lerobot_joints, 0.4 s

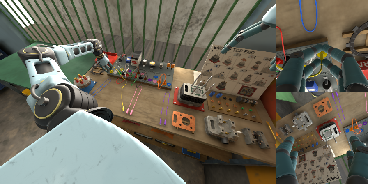R joints 126 -11 -127 24 -37 107 121, 546 -26 1226, 0 0 -100, 0 100 0, 112, tips 19 -66 131, 19 66 131, -19 66 131, -19 -66 131. L joints 109 94 -125 74 -82 65 79, 385 639 883, 18 -1 -98, -19 98 -4, 0, tips 19 7 131, 19 -5 131, -19 -9 131, -19 8 131. Torso joints 708. Base. Head 43 54. Camera 105 51 1399, 43 40 -81, 68 -74 0
{"right_j1.pos": 126.0, "right_j2.pos": -11.4, "right_j3.pos": -127.3, "right_j4.pos": 23.8, "right_j5.pos": -36.9, "right_j6.pos": 106.9, "right_j7.pos": 121.3, "right_grip.pos": 100, "right_thumb_x.pos": 18.6, "right_thumb_y.pos": -65.9, "right_thumb_z.pos": 131.2, "right_index_x.pos": 18.6, "right_index_y.pos": 65.7, "right_index_z.pos": 131.2, "right_middle_x.pos": -18.6, "right_middle_y.pos": 65.7, "right_middle_z.pos": 131.2, "right_ring_x.pos": -18.6, "right_ring_y.pos": -65.7, "right_ring_z.pos": 131.2, "left_j1.pos": 109.2, "left_j2.pos": 93.8, "left_j3.pos": -125.3, "left_j4.pos": 73.5, "left_j5.pos": -82.2, "left_j6.pos": 64.7, "left_j7.pos": 78.9, "left_grip.pos": 0, "left_thumb_x.pos": 18.5, "left_thumb_y.pos": 6.7, "left_thumb_z.pos": 130.6, "left_index_x.pos": 18.6, "left_index_y.pos": -5.3, "left_index_z.pos": 131.0, "left_middle_x.pos": -18.6, "left_middle_y.pos": -9.3, "left_middle_z.pos": 131.3, "left_ring_x.pos": -18.6, "left_ring_y.pos": 7.8, "left_ring_z.pos": 130.9, "t1.pos": 707.7, "forward.pos": 0.0, "left.pos": 0.0, "turn_left.pos": 0.0, "pan.pos": 42.6, "tilt.pos": 53.7}

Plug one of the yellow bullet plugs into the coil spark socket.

{"right_j1.pos": 125.8, "right_j2.pos": -12.0, "right_j3.pos": -127.3, "right_j4.pos": 22.8, "right_j5.pos": -36.9, "right_j6.pos": 107.4, "right_j7.pos": 121.1, "right_grip.pos": 100, "right_thumb_x.pos": 18.6, "right_thumb_y.pos": -65.8, "right_thumb_z.pos": 131.2, "right_index_x.pos": 18.6, "right_index_y.pos": 65.7, "right_index_z.pos": 131.2, "right_middle_x.pos": -18.6, "right_middle_y.pos": 65.7, "right_middle_z.pos": 131.2, "right_ring_x.pos": -18.6, "right_ring_y.pos": -65.7, "right_ring_z.pos": 131.2, "left_j1.pos": 105.7, "left_j2.pos": 83.2, "left_j3.pos": -127.5, "left_j4.pos": 62.1, "left_j5.pos": -74.9, "left_j6.pos": 71.5, "left_j7.pos": 75.9, "left_grip.pos": 0, "left_thumb_x.pos": 18.5, "left_thumb_y.pos": 1.9, "left_thumb_z.pos": 128.6, "left_index_x.pos": 18.6, "left_index_y.pos": 2.3, "left_index_z.pos": 127.5, "left_middle_x.pos": -18.6, "left_middle_y.pos": 0.7, "left_middle_z.pos": 127.4, "left_ring_x.pos": -18.6, "left_ring_y.pos": -1.0, "left_ring_z.pos": 127.5, "t1.pos": 707.2, "forward.pos": 0.0, "left.pos": 0.0, "turn_left.pos": 0.0, "pan.pos": 42.6, "tilt.pos": 53.7}
